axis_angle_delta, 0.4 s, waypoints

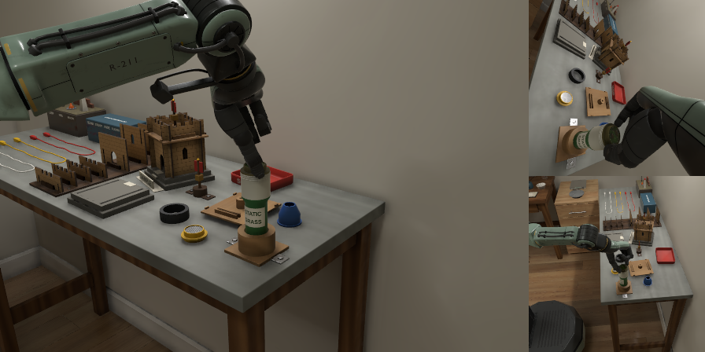R 600 -136 163, 26 -23 -94, 67 74 0, 23, tips 19 27 149, 20 85 150, 7 52 89, -13 48 79. Base. Camera 34 -608 405, 74 58 -34, 62 -79 -1

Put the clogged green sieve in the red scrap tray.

position: 0.0 0.0 0.3; gripper: 0.4; thumb: 0.1 0.7 -0.2; index: 0.1 -0.7 -0.2; middle: 0.1 0.0 -0.4; ring: 0.0 0.0 -0.4
base: 0.0 0.0 0.0
